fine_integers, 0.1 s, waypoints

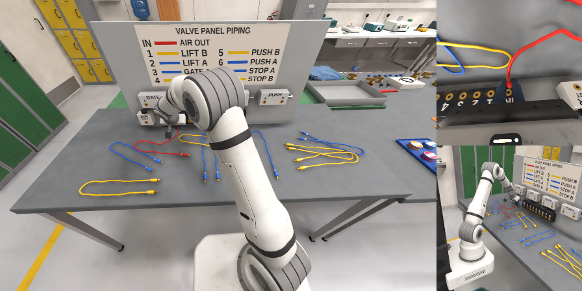R 658 316 74, 53 0 -85, 1 100 0, 12. Base. Head -3 46. Camera 4 145 597, 70 -4 -72, -6 -100 0
65787,31647,7392,189,25816,-5,1211,0,0,0,-604,7999

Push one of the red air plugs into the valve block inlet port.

67135,31161,7427,237,25830,-117,0,9,0,1,-573,7994
